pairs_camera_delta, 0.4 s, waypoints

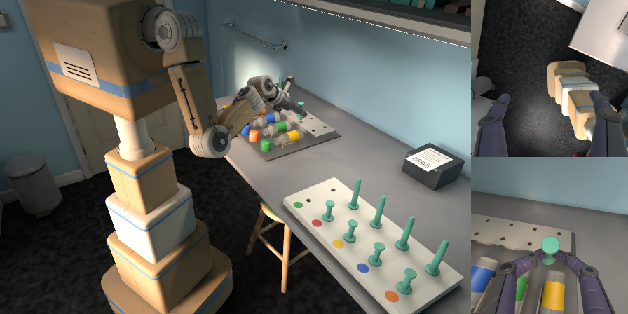R 238 -163 1207, 67 26 69, 57 41 -71, 12, tips 0 -15 146, 0 14 147. L -375 -373 1387, 4 82 57, 79 32 -52, 126, tips 0 75 146, 0 -74 147. Base. Camera 671, -4 -82 -57

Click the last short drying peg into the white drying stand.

R: position x=+5 y=+79 z=-132 rotation rx=+0.5 ry=+12.3 rz=+11.2 grip=-12 thumb thumb_x=+0 thumb_y=+12 thumb_z=-5 index index_x=+0 index_y=-19 index_z=-9 | L: position x=+0 y=+0 z=+0 | base forward=+0 left=+0 turn_left=+0.0
